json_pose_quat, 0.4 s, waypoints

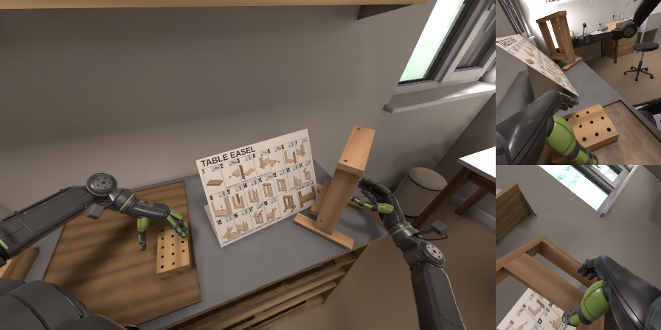R 647 -139 159, 27 96 9, 96 -27 6, 78, tips 15 0 124, 21 93 125, 4 93 126, -12 93 122, -28 95 107. L 296 376 91, -28 -33 -90, -65 75 -8, 96, tips 15 12 123, 21 -103 125, 4 -106 126, -13 -107 122, -28 -104 102. Base. Head 22 40. Camera 101 34 637, 71 29 -64, 37 -93 0
{"right": {"position": [0.647, -0.139, 0.159], "rotation": [0.430, -0.525, -0.424, -0.600], "gripper": 0.078, "thumb": [0.015, 0.000, 0.124], "index": [0.021, 0.093, 0.125], "middle": [0.004, 0.093, 0.126], "ring": [-0.012, 0.093, 0.122], "little": [-0.028, 0.095, 0.107]}, "left": {"position": [0.296, 0.376, 0.091], "rotation": [0.193, 0.332, -0.916, 0.112], "gripper": 0.096, "thumb": [0.015, 0.012, 0.123], "index": [0.021, -0.103, 0.125], "middle": [0.004, -0.106, 0.126], "ring": [-0.013, -0.107, 0.122], "little": [-0.028, -0.104, 0.102]}, "base": [0.000, 0.000, 0.000], "head": [0.383, 0.697]}

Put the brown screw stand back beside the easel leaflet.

{"right": {"position": [0.643, -0.141, 0.160], "rotation": [0.430, -0.529, -0.427, -0.594], "thumb": [0.015, 0.001, 0.124], "index": [0.021, 0.092, 0.125], "middle": [0.004, 0.094, 0.126], "ring": [-0.012, 0.092, 0.122], "little": [-0.028, 0.093, 0.108]}, "left": {"position": [0.298, 0.375, 0.087], "thumb": [0.015, 0.012, 0.124], "index": [0.021, -0.105, 0.124], "middle": [0.004, -0.107, 0.126], "ring": [-0.012, -0.107, 0.122]}}
